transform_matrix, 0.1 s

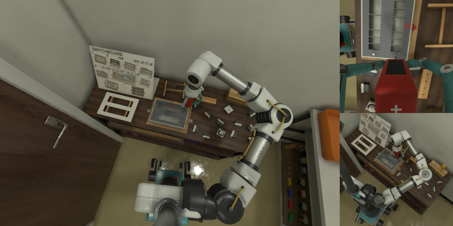R 528 -74 183, 1 1 -100, 83 -55 1, 39, tips 0 -29 198, 24 12 198, -20 10 197. Base. Camera 163 -1 953, 36 4 -93, 9 -100 0
matrix: 0.550 0.835 0.013 0.528 0.835 -0.551 0.010 -0.074 0.015 0.005 -1.000 0.183; gripper: 0.039; thumb: 0.000 -0.029 0.198; index: 0.024 0.012 0.198; middle: -0.020 0.010 0.197
base: 0.000 0.000 0.000

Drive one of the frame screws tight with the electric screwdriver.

matrix: 0.629 0.778 0.015 0.528 0.778 -0.629 0.011 -0.074 0.018 0.005 -1.000 0.183; gripper: 0.024; thumb: 0.001 0.004 0.188; index: -0.014 -0.022 0.176; middle: 0.001 -0.004 0.189
